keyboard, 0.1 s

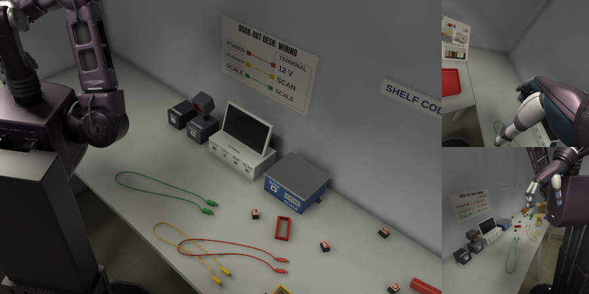R -555 634 967, 0 100 0, 17 0 99, 78, tips 13 -10 103, 16 89 104, 3 71 103, -11 77 103, -24 82 89. Base. Camera 1139, 1 68 74, 100 -1 0

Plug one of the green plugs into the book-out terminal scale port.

> x17 middle 1 0 -8 ring 1 -3 -15 little 1 -10 -21
